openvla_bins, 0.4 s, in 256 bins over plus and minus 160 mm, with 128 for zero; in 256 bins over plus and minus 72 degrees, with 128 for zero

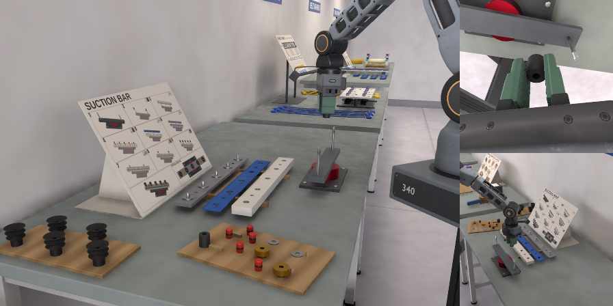R 286 -131 1297, -1 97 26, 0 -26 97, 20. Base. Camera 416, 0 -96 -27

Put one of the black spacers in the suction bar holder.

159 122 172 128 128 128 0 128 128 128
